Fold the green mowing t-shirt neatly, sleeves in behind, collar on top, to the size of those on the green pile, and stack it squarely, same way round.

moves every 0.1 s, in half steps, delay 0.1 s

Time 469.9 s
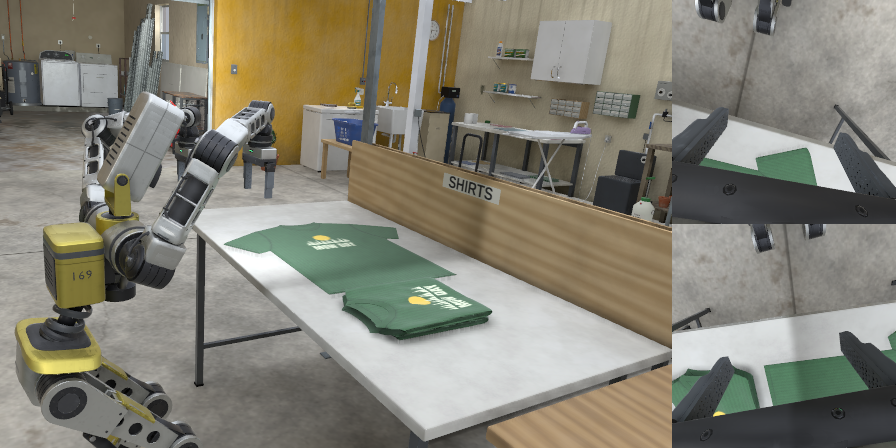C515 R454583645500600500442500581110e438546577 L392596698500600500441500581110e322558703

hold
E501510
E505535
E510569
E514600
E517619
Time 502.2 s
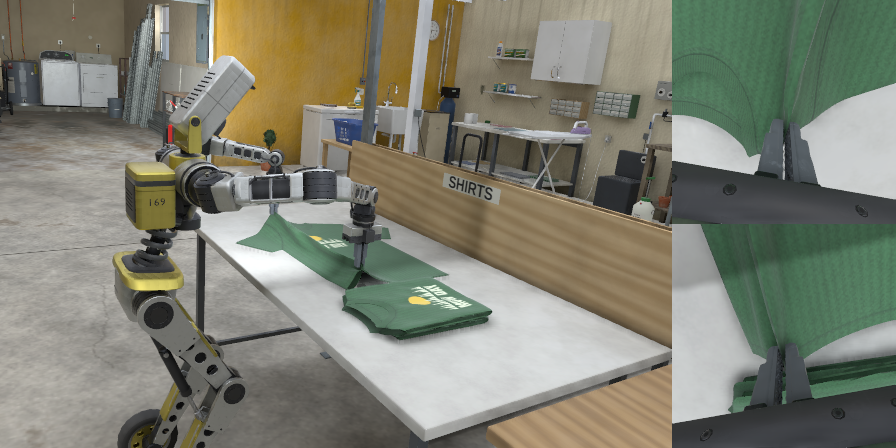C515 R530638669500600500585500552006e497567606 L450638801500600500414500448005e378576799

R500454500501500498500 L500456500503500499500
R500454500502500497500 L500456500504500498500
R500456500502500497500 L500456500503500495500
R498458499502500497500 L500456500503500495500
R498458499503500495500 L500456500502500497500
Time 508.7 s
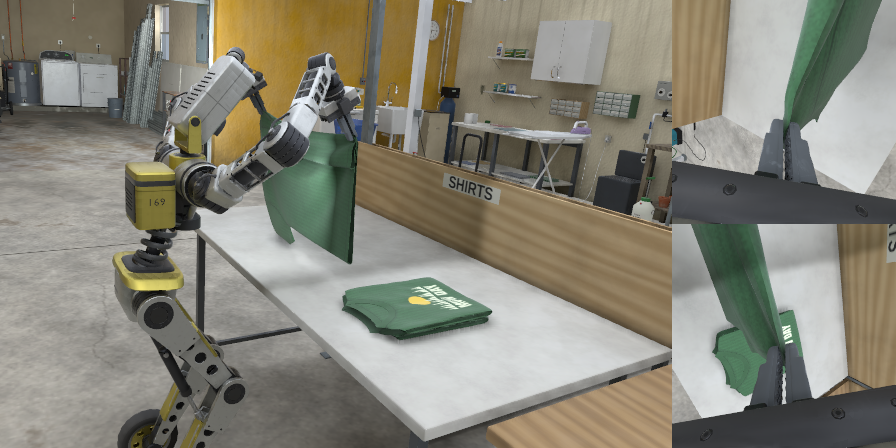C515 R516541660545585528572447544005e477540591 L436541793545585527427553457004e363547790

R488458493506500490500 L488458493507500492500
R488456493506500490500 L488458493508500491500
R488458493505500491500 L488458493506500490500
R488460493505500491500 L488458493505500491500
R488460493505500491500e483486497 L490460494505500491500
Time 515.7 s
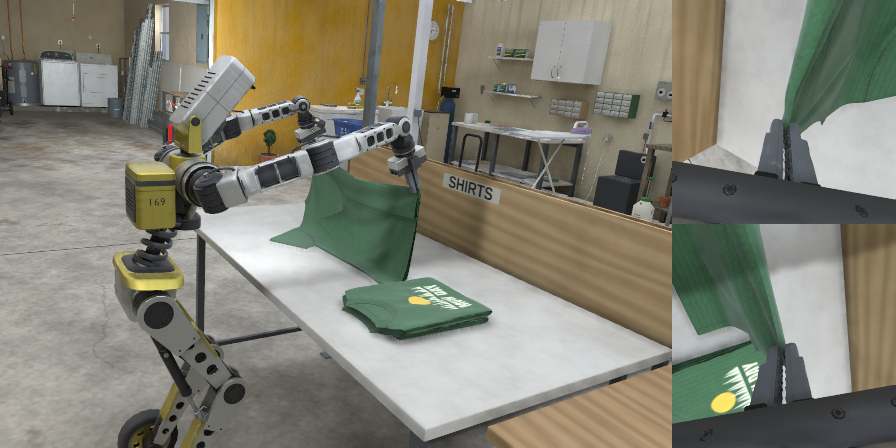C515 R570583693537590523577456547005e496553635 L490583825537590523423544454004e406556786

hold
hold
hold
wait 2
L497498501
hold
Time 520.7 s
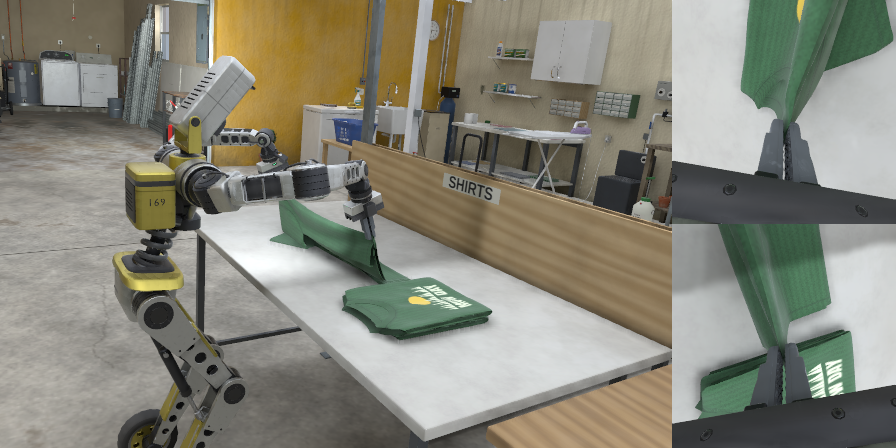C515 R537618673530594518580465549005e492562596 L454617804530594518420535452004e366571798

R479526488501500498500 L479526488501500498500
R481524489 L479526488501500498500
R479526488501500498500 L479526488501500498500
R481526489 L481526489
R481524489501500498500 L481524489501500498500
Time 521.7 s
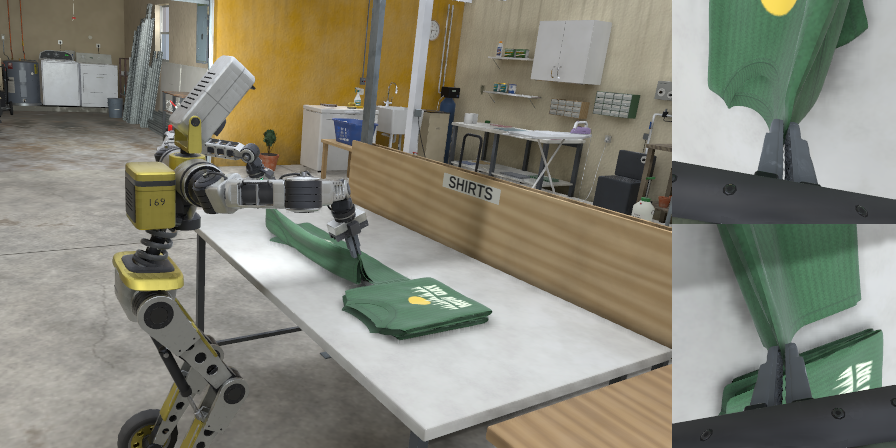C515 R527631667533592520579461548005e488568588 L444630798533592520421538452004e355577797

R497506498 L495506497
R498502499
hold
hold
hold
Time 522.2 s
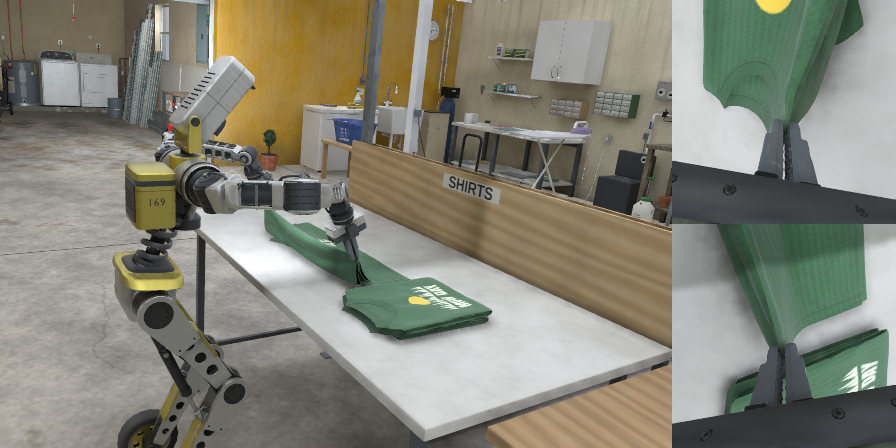C515 R526632666533592520579461548005e488569587 L443632797533592520421539453004e353577797

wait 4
R498502499501500498500 L498502499
R497504498 L497504498501500498500
R493508496501500498500 L495508497
R493512496502500497500 L493510496502500497500
R491516492503500495500 L490516494503500495500
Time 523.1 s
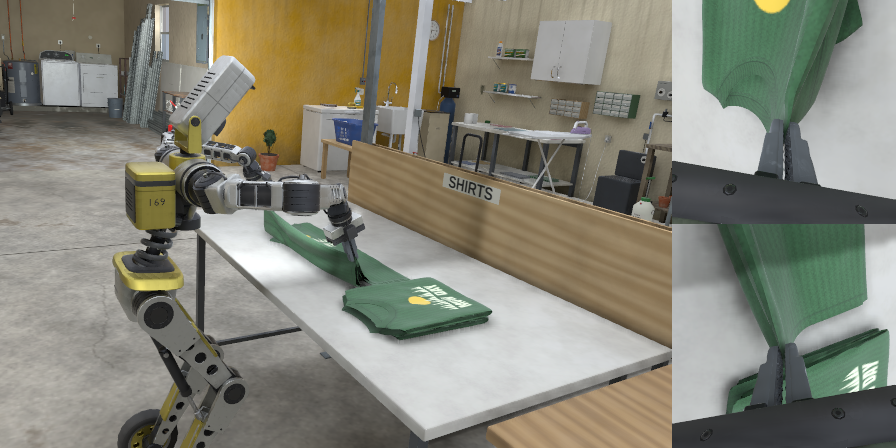C515 R525633666534592521578460548005e488569586 L442633797534592521422540453004e352578797

R489518491503500495500 L485518494503500495500
R486518492503500495500 L484520491503500495500
R484520491504500493500 L486522492504500493500
R484524491504500493500 L484524491504500493500
R484524491504500493500 L484522491504500493500
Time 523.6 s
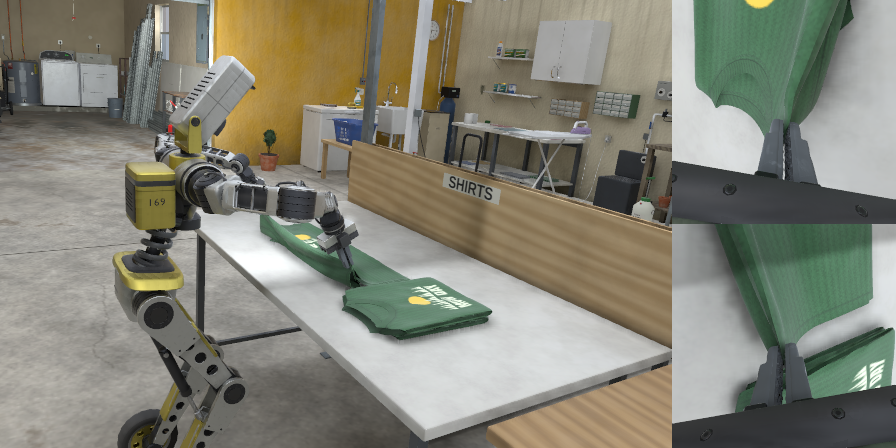C515 R522638664539589524576454546005e485573582 L439638795539589524424546454004e347580795

R484524491504500493500 L484522491504500493500
R484524491506500494500 L484524491503500495500
R486524492505500496500 L484524491503500495500
R487524490503500495500 L484524491503500495500
R486522492503500495500 L486522492504500493500
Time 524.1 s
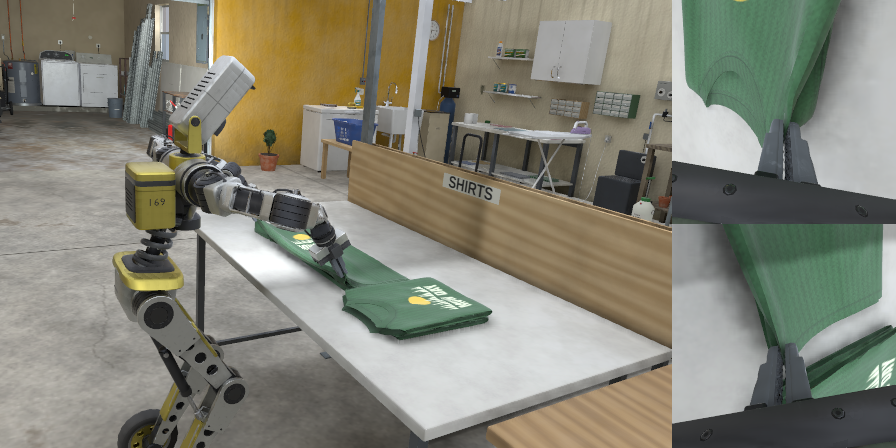C515 R518645661544586527573448544005e482577578 L435644793544586527427552456004e342582793

R486520492503500495500 L488520493503500495500
R490518494503500495500e493518489 L488518493502500497500
R491516495502500497500e494518490 L491514495502500497500
R494510494 L493510496
R497506498501500498500 L497508498501500498500
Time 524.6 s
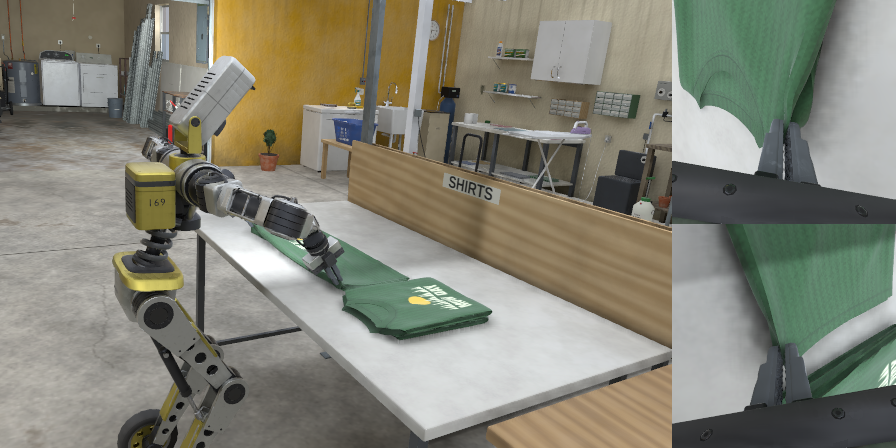C515 R515649659547583529571444543005e480581576 L432649791548583529429556457004e338583791

L498504499
hold
hold
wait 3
R500500500500500500525 L500500500502500501526
hold
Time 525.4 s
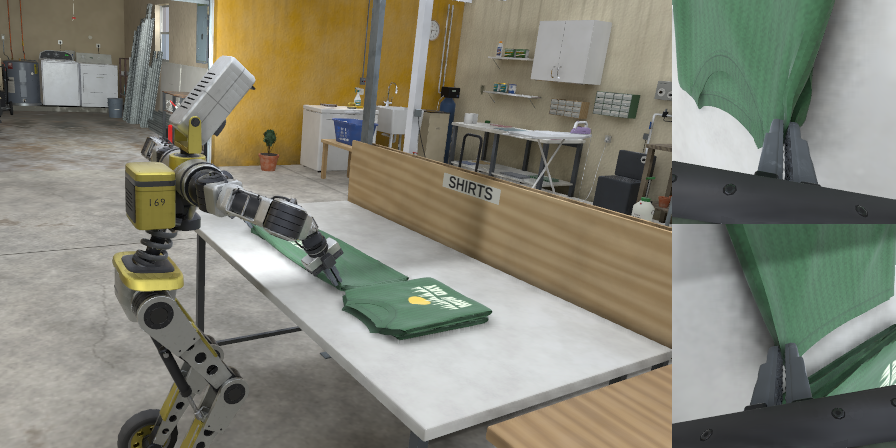C515 R515650659548583529571444543005e480581575 L431650791548583529429556457004e338583791

L500500500500500500500
hold
R498500499
R495498497 L497498498
R492494493 L491494495
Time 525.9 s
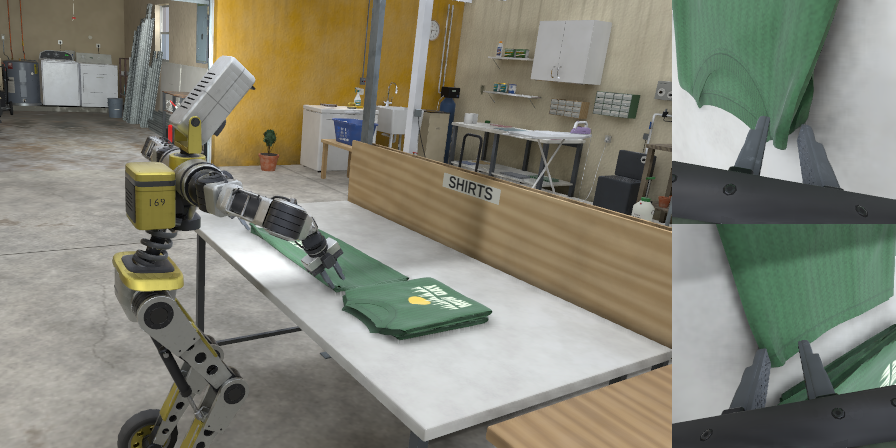C515 R514650659548583529571444543030e480581575 L431650791548583529429556458030e338583791

R485490489 L483490490
R479486488499500502500 L477486487499500502500
R476480486498500503500 L477482484498500503500
R479476488497500505500 L479476488497500505500
R483472490496500507500 L484472491496500507500
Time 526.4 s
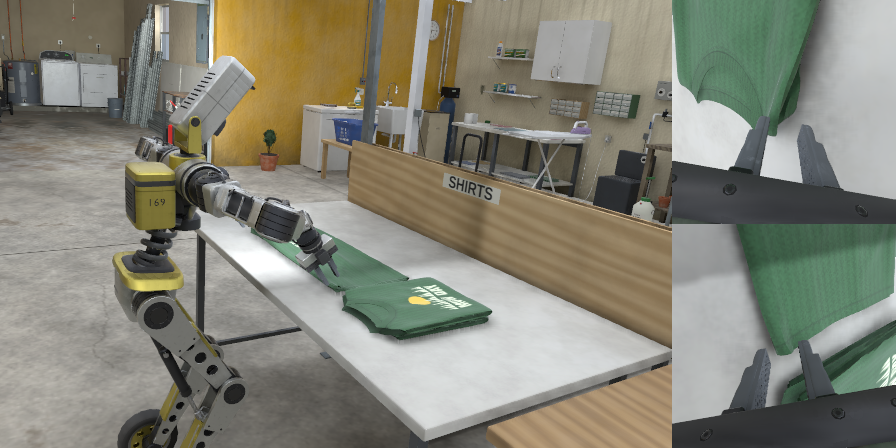C515 R510646656547584529571445544030e476582572 L427646788547584528428555457030e333583789

R486470492494500510500 L488470493494500510500
R491466492490500513500 L490466494492500514500
R491464495489500515500 L491464495491500516500
R493466496492500514500 L493466496492500514500
R495468497492502514500 L495468497490498513500
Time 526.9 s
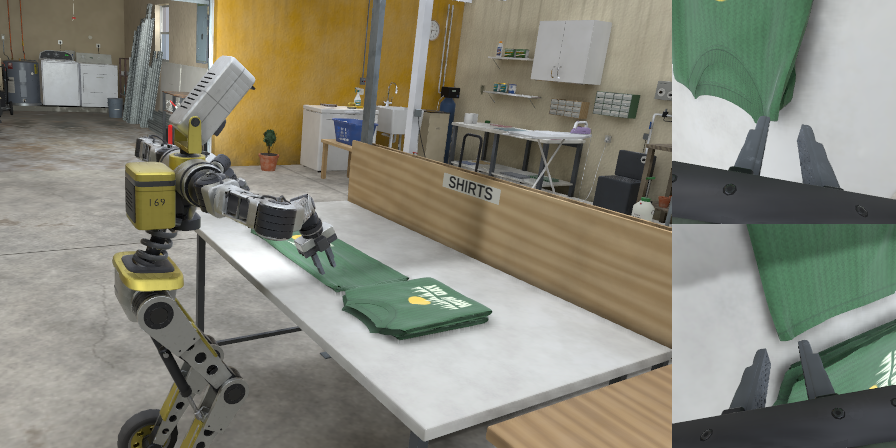C515 R506637654538590523577456547030e474580571 L423637786537590523423544454030e332583788

R497470498495510513500 L498470496491492511500
R497470501497516512500 L499472497491484508500
R498472503498518511500 L501472498492480507500
R495472504499520509505 L502472497491480504505
R496474507499520509500 L505472496491482504500
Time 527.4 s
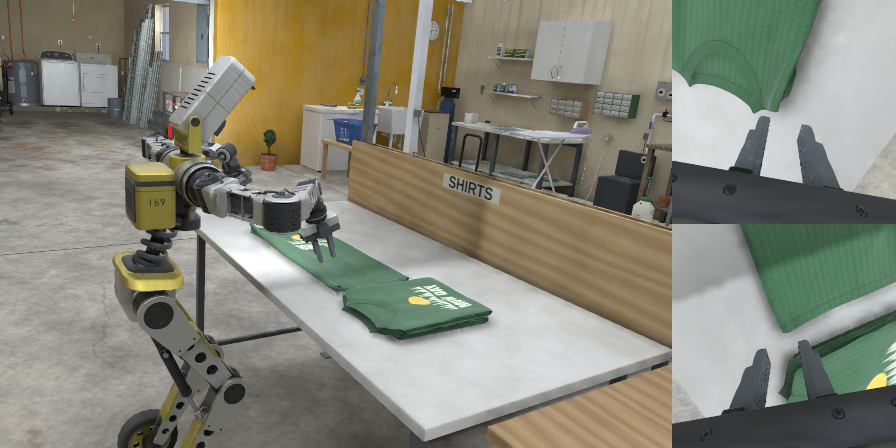C515 R505629654529594516586467539031e478577574 L423629785528594519426533442030e337581791

R496474507500520512504 L506474494492482507508
R497474510500518512500 L508476493492480507500
R496474511498518511505 L510474494492480507505
R494476515498518511500 L510476494492482507500e529482510
R494478515498520511505 L513478494491482504505e530480508
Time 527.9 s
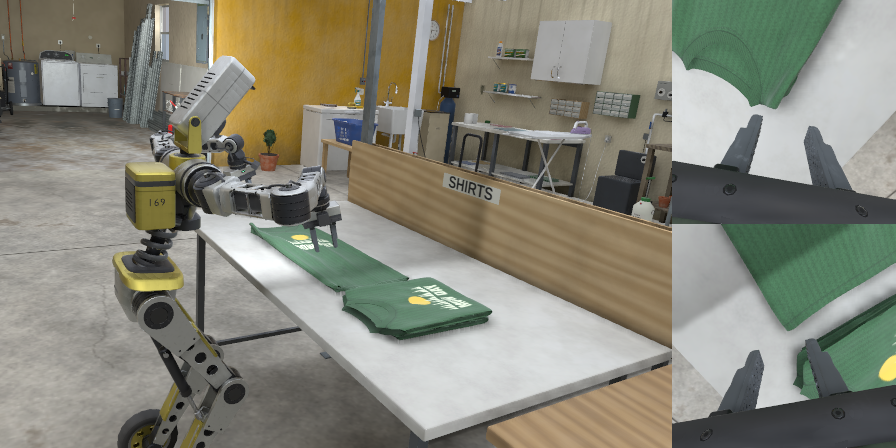C515 R504622657522597511594476523045e482573579 L425622784520597515436524427045e344579794

R494478518498520511500e517474526 L516478493491480504500
R494478518498518511505 L515478490492480507505
R495480520499518509500 L517480491492482507500
R495484520499516509505 L518482492493484505505
R498486520499516509500 L517486494493484505500
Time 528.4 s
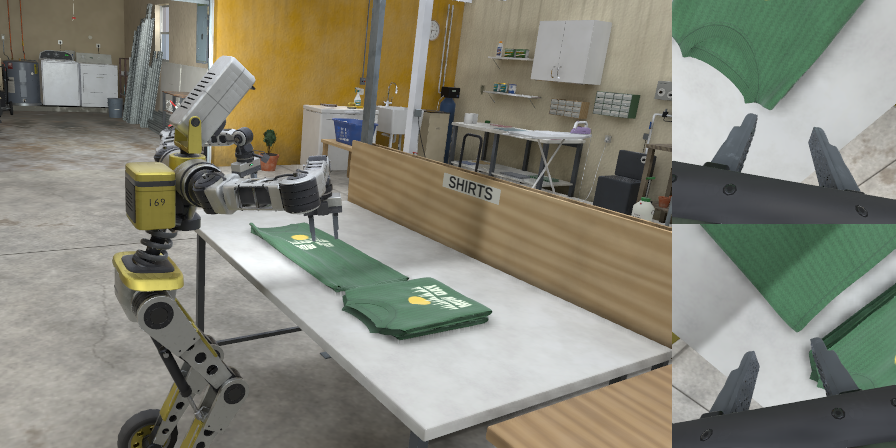C515 R503617662515599507599485506060e487567586 L429617781513599510448515416060e353574797

R499488518499514509500 L517488494494486503500
R498490515500512507500 L515490495494488503500
R497492512500508504500 L512492495496492502500
R499494509501506503500 L508494498497494501500
R500498507501504503500
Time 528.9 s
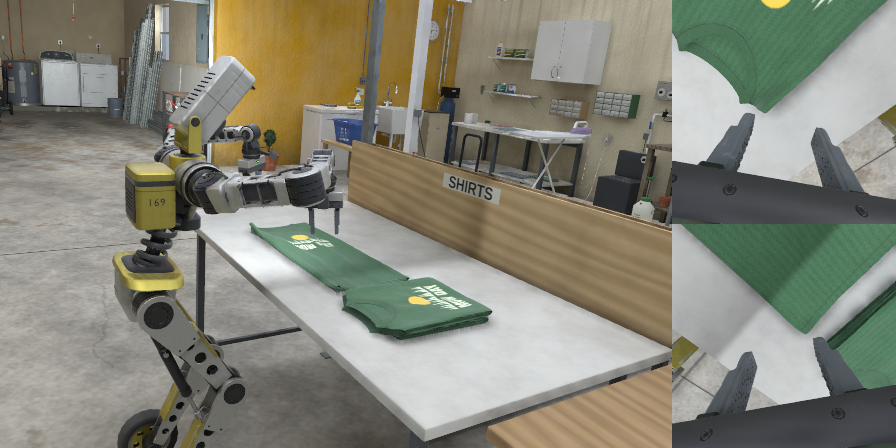C515 R502614666509599505600491496060e489564591 L433614780509599506457509410060e360571798

L502500501
hold
L500500500499500502500
hold
hold
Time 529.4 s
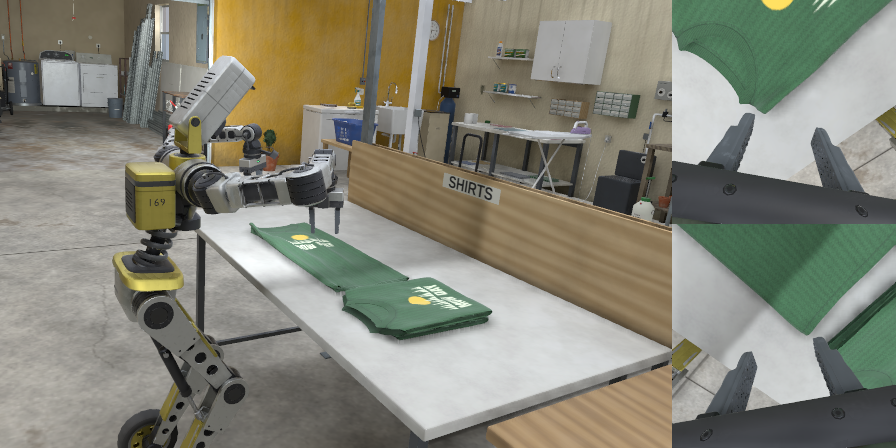C515 R502614666508600505600492494060e490564592 L433614780508600505458508409060e360571798

hold
hold
L501502498
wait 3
B500500495
B500500481
